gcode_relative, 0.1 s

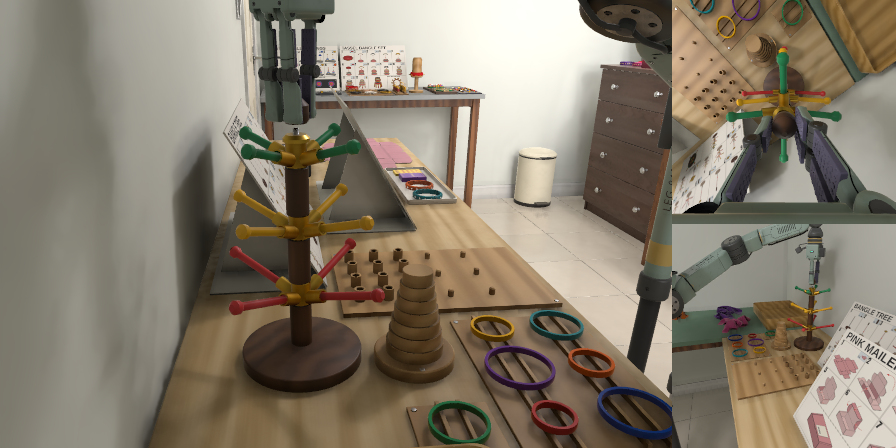R 769 -296 320, 0 0 -100, 95 31 0, 28. Base. Camera 1105 224 399, -57 -75 -34, -80 60 0

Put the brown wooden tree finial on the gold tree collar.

G91 G1 X-0.1 Y0.3 Z-1.6 A0.0 B0.0 C0.0 S0.0
